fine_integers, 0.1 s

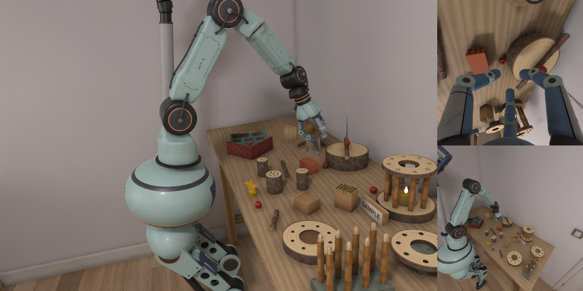R 489 58 128, 33 -11 -94, 89 -30 35, 39, tips 0 -28 147, 24 14 147, -24 14 147. Base. Camera 82 -1090 584, 1 94 -35, 99 -6 -12
48921,5775,12826,23079,16503,2977,3911,0,-2754,14691,2352,1388,14660,-2415,1380,14675,0,0,0

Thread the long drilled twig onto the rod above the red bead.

44684,4116,10585,23300,17933,2152,3920,0,-2739,14687,2335,1389,14665,-2401,1374,14719,0,3,0
